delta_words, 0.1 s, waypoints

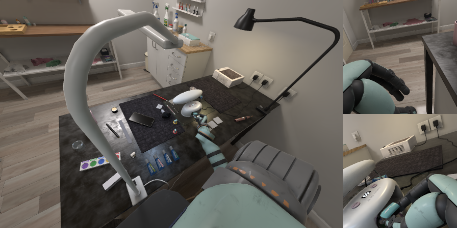R 216 532 486, -47 40 78, 85 -1 52, 0, tips 13 31 104, 14 46 106, 5 37 59. L -458 461 -24, 37 82 44, 76 0 -64, 17, tips 13 -24 104, 20 -54 105, 6 -54 106. Base. Head -40 41. Camera 578, 8 74 67, 99 -11 0

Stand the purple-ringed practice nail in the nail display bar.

R left 60 near 40 tipnear 1 ccw 11 tipright 1t501503499i501496499m500500501 L right 0 tipaway 0 open 1t500500500m500499499 B500500500 E501500
